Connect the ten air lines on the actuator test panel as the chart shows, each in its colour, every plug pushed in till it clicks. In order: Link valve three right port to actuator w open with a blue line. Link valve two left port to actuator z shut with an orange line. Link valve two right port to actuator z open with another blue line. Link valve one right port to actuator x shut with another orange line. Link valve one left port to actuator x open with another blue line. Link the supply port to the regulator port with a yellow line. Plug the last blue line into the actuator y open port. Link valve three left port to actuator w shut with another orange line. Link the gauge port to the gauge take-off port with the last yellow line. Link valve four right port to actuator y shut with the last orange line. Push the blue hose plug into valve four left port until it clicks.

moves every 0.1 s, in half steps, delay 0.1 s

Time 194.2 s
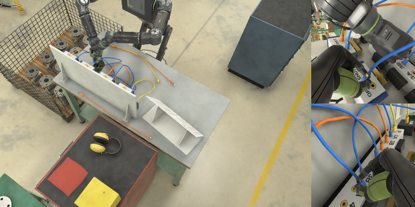C561 R402912546449572453583526450003t515533624i516558626m507545563r490543556l478542551e383829638 L410872539479573435579474445003t516465624i516440625m507455563r490457556l478458551e512827558

L502498502
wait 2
R500504502502502498500 L502504498502500498500
R496512500506504494500e509514488 L504512496506500496500
R494522498512506493500e511526489 L504520492508500494500
R492526498515506491500 L505522490510500495500t500492498
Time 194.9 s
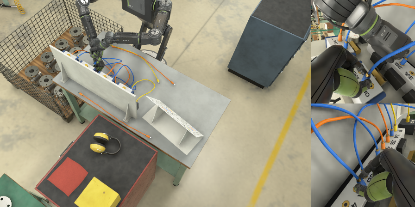C561 R402914545450574456582525449003t515533624i516558626m507545563r490543556l478542551e383830638 L410874538480575437579474444003t516465624i516440625m507455563r490457556l478458551e512828558

R494524500513504491500 L504520492510500495500
R494516500508504494500 L504514494506500496500
L502506498502500496500
hold
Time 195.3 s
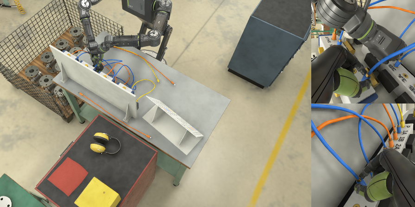C561 R400919545453581465582525448003t515533624i516558626m507545563r490543556l478542551e385836636 L411879536483579442578475443003t515465624i516440625m507455563r490457556l478458551e511831558

R502496504500500500500 L502496504500500500500
R502498504
hold
hold
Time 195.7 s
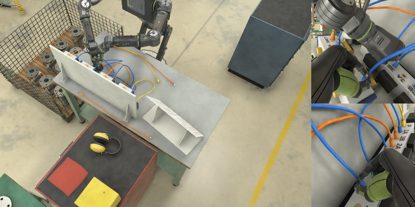C561 R400920545453581465582525448003t515533624i516558626m507545563r490543556l478542551e385836636 L411879536483580442578475442003t515465624i516440625m507455563r490457556l478458551e510831559

R502496500500502498500t501512497i501490497 L500498502498496502500t501491496i501509497
R500496498502504498500t502513496i502488496 L498498502498492502500t501489496i502510497
R498496494e504524496 L496498498498492502500t501488496i502511497
R496496492 L494498494
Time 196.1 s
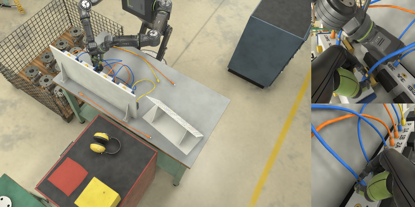C561 R400920544453582467581525447003t515534624i516558626m507545563r490543556l478542551e385837636 L411879536485579441580475445002t515464624i516440625m507455563r490457556l478458551e510830559

R492498492500502500500t501513496 L494498492498498500500
R493496490 L492496492
R494496494 L494498492
R496496496 L496498494
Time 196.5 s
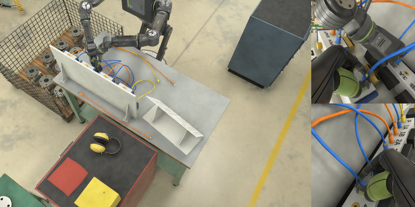C561 R398920542453582467581525447003t516534624i516559626m507545563r490543556l478542551e386840635 L409879534485579440581474447002t515464624i516439625m507455563r490457556l478458551e508831559

hold
Lt501487496i502515495
R498498500 Lt501484494i502518493
Rt501515495i502485494 Lt502481493i503520492
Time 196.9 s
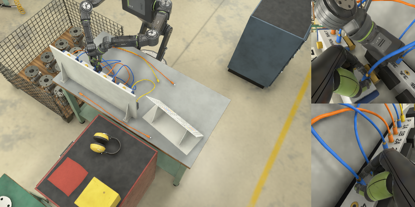C561 R398919541453582467581525447003t516534624i516559626m507545563r490543556l478542551e387841635 L409879533485579440581474447002t515464624i516440625m507455563r490457556l478458551e507831559

Rt502518494i503482493 Lt502479491i504522491
Rt502521492i504480491 Lt503476490i505524490
Rt502526489i504475489 Lt503473488i505527488
R502500502492498506500i502475488 L500498498498500502500t503472487i505528487
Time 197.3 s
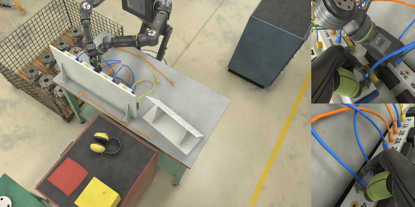C561 R397919541453582467581525447002t517534624i522557626m507545563r490543556l478542551e387841635 L409879533485579440581474447001t516464624i515440625m507455563r490457556l478458551e507831559

R504502502483494513500t502528488i499474487e492496508 L500498498496502504500e502496498
R500500500481492513500t503530487i503470485 L498500494496502504500i505528486
R496498496483494509500t504530486i505471485 L494498492
R494498492490496505500 L493500488498500502500
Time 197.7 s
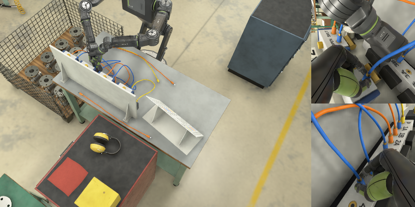C561 R397920541449574457581525447002t516534624i516558625m507545563r490543556l478542551e385840636 L409879532483577439581475446001t516463623i517440625m507455563r490457556l478458551e508830559

R491496487 L491498485
R487494483498500502500 L491498481
R485496479 L489500477
R487498481
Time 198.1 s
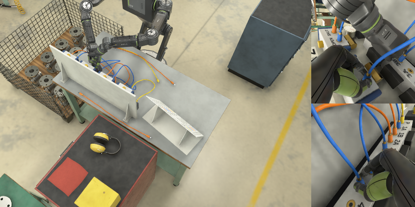C561 R397920539448572455581525447001t519535624i517558625m507545563r490543556l478542551e386842636 L407879531483577438580475446001t518464624i516441625m507455563r490457556l478458551e506831560

Rt500529487
hold
hold
R494498494t498529488i504473487 L499500490t499472487i504526488
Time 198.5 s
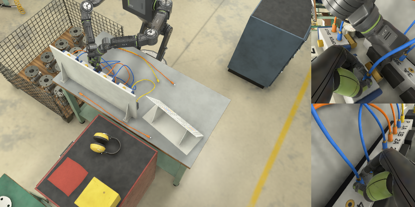C561 R396920538448573455581525447002t520534624i517557625m507545563r490543556l478542551e386842635 L407879531483577439580475446001t518464624i516441625m507455563r490457556l478458551e505832560

R496498500t497527488i504475488 L500500496t499474488i504524489
R500498504t497526489i503476489 L504500500t498476489i503523490
R502496506t498525490i504477490 L506500504t498476490
Rt499524490 Lt499477490i502522490
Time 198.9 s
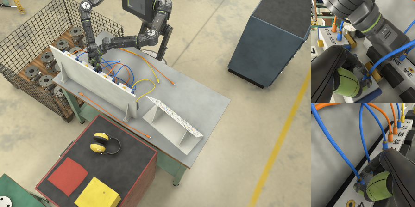C561 R396920539448572455581525447002t518534624i517557625m507545563r490543556l478542551e385841636 L407879531483577438581475446001t517464624i519441625m507455563r490457556l478458551e506832560

R502496504 Lt499478491i500522491
Rt499523491i504477490 Li497521491
hold
Rt498519493i503480492 Lt504479491
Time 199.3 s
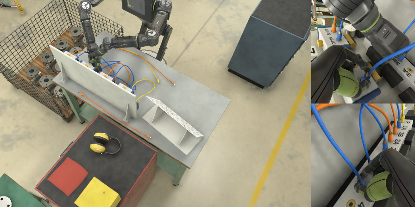C561 R396920539448572454581525447002t517535624i517558626m507545563r490543556l478542551e385841636 L408879531483577438581475447000t513463623i520440626m507455563r490457556l478458551e507831559

Rt497512496i500487495r500500499 Lt507479492
Rt499515495i502485494 Li504521491
Rt500517494i503483493
Rt500519493i503481492
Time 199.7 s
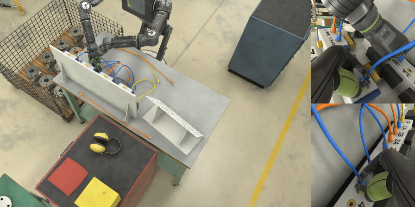C561 R396920539448572455581525447002t515534624i516558625m507545563r490543556l478542551e385841636 L408879531483577438581475447001t514464623i516441625m507455563r490457556l478458551e507831559

Rt501522492i504479491
R502496500 L500496498t505479492i502520492
R500496498t500511497i502490497 L498496496t502490497i500510497
R498498496t500499500i500501500 L496496494t500501500i501500500
R498498496t499497500i499502500 Lt499502500i501498500
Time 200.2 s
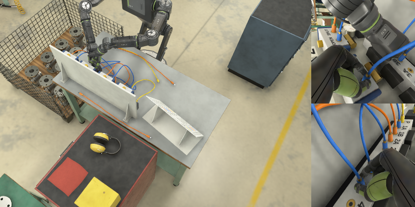C561 R396920539448572455581525447003t516534624i516558626m507545563r490543556l478542551e385841636 L407879531483577438581475446002t515465624i516440625m507455563r490457556l478458551e507831560

Rt499496500i499504500 Lt498504500i501496500
Rt499491500i499510500m500499503r500498502l500499502 L502496500t499510500i499491500m500501503r500501502l500501502
R504498506m500500504r500499503l501498503 L506486508t500510500i499490500m500501506r500501504l500501503
R511488515t500495500m500499508r500498507l501498506 L513470519498496500500t501507500i499495500r500503505l501502506
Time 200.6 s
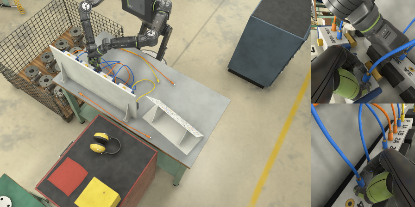C561 R396920538448572454581525447013t515527624i515565626m507544564r490542557l478541552e385841636 L407879530483577438581475447012t514471624i516433626m507456564r490458557l478459552e507831560

R521478523500498500500t500499500l500499503 L520452527498490502500i499499500m499500506r500501506l500501504
R530468534i500502500m500501504r500499503l500500502 L536444534498482504500m499500506l500500503
R540460542m500500502r500500502l500500502 L556446539496474504500r500499503l500500502e546450495
R549462547500504500500i500499500m499500502r500500502 L576460538496468504500r500500502
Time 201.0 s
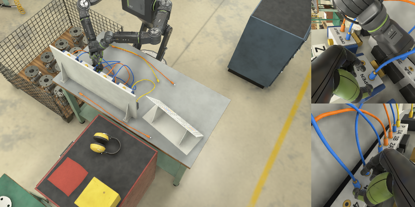C561 R400915543448572454582525448018t515524624i515570626m507544571r490540562l478540556e383838638 L413869536488575435586476455018t515476624i515430626m506456572r490459564l478460557e512826559

R549470547498512502500r500500502 L588478535496464506500r500500502
R543478551498520502500m500500502r500500502l501500502 L596498529496462506500m500500501l501500501
R535482558496522502500m500500502r500500502 L601512526494462506500r500500501
R524484565496522500500e483512523 L601524520494464506500
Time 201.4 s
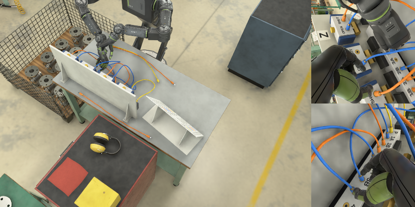C561 R410909554443571458576525440017t515524624i515570626m506543573r490540565l479539559e378837643 L432866543502572431596478480018t515476624i515430626m506456574r490459566l479460559e526819558

R516486569494524500500e485510521 L599528516496464506500l500501501
R514486567492526500500 L597534514496462506500
R516486565492528500500 L598538510496462504500
R518482563494530502500 L598538506494464504500
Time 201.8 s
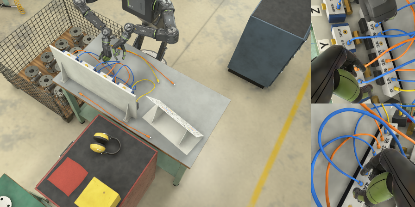C561 R413906568437569466563521426017t515524624i515569626m506543574r490540566l479539559e374839648 L454872546517570430598483507018t515476624i515430626m506457574r490460566l478461560e539822557

R520484563494530502500 L598544504494464504500
R523482561494530502500e509508490 L596544501494462506500e546526509
R523484561494528502500e515510483 L594544499496462506500
R525486561494528502500e515514481 L592544497496464504500
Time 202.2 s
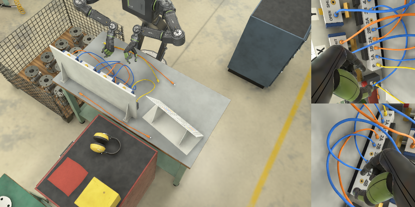C561 R417902582430567477546517413017t515524624i515569626m506543574r490540566l479539559e374843649 L476881547532568434593489534018t515476624i515430626m506457574r490460566l478461560e551828559

R525492561494530500500e521522477 L592548497494464504500
R523498561494530500500e525528475 L592548495494464506500
R521508561494530502500 L593546493494464506500
R519518559494530502500 L593548491494464504500
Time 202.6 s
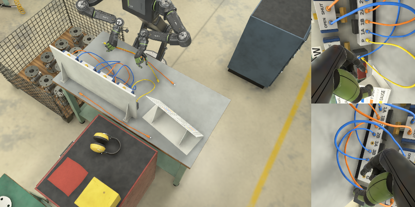C561 R421901595427567489526512404017t515524624i515569626m506543574r490540566l479539559e378847645 L496892546546567442581495558018t515476624i515430626m506457574r490460566l478461560e561835562

R515528557494528502500 L591548489494466504500
R515538555496528500500e538506462 L591548487496472504500
R513542553494528500500e558446429 L591550487498480504500
R511540547494530502500e575428418 L591550487498488502500
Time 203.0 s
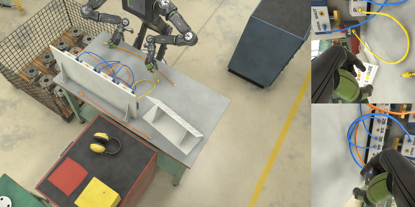C561 R425908608426567502505508400017t515524624i515569626m506543574r490540566l479539559e385854640 L517903543556567451566499575018t515476624i515430626m506457574r490460566l478461560e573840569

R511542547494530502500e582452431 L591552485
R513542547494530502500e583478445 L589552485
R515540547494528502500e579496456 L583552487
R518534541494526500500e570506468 L571548488
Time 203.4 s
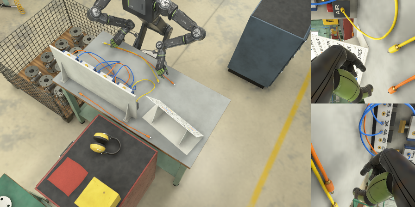C561 R428918618426566514484502401017t515524624i515569626m506543574r490540566l479539559e401844625 L537914540557567453563500577018t515476624i515430626m506457574r490460566l478461560e588840580

R518528535496522500500e555514479 L559544487
R515520527498514500500e537514488 L541532492
R507512516e518506493 L522518495
R504504508500502498500e510500497 L508508500
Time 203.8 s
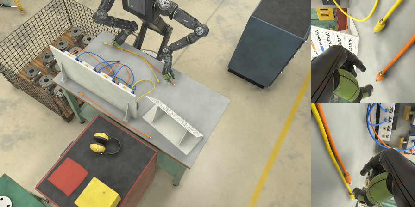C561 R431923625428566521471499404017t515524624i515569626m506543574r490540566l479539559e413846620 L548923538557567453564500577018t515476624i515430626m506457574r490460566l478461560e593839586

hold
R500498504
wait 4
R498498502 L498496502
hold
hold
